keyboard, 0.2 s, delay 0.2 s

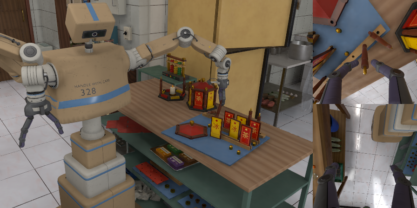R -412 547 996, 0 100 0, 74 0 68, 126, tips 0 -74 146, 0 74 147. L 386 666 1655, 6 100 0, -3 0 100, 29, tips 0 23 146, 0 -23 147. Base. Camera 790, 0 38 92, 100 -1 0

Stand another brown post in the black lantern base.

L> x13 thumb 0 0 -1 index 0 -1 0
